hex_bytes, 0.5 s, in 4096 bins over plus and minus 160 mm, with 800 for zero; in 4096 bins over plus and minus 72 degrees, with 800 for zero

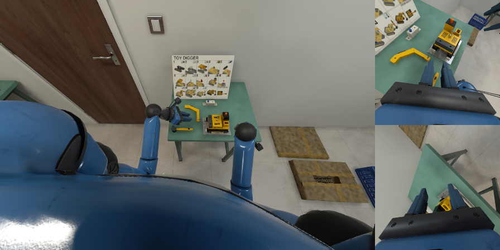R 308 620 307, 38 83 41, -58 55 -60, 51. L 6 614 401, 73 63 27, 35 -1 -93, 22. Base. Camera 761, 0 87 49, 100 0 0

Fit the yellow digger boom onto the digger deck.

5E984D7DF704768BEC74651F74451283F7DA7D1C52800800800
